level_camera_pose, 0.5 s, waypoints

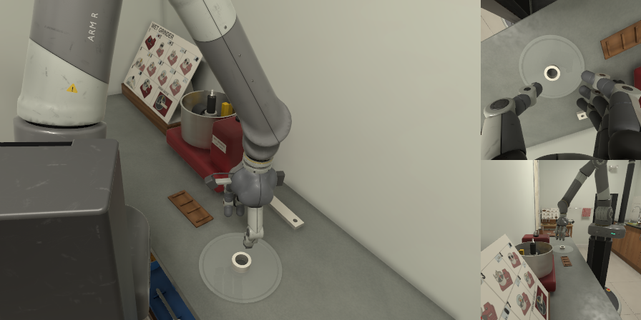R 76 561 552, -1 100 5, -20 -5 98, 70, tips 0 -48 176, 30 46 178, 0 46 178, -30 45 178. Base. Camera 691, 7 57 82, 99 -12 0
R519640388499600505480495598070t500500500i500500500m500500500r500500500 B500500500

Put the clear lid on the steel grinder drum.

R520649383499600503480496598070
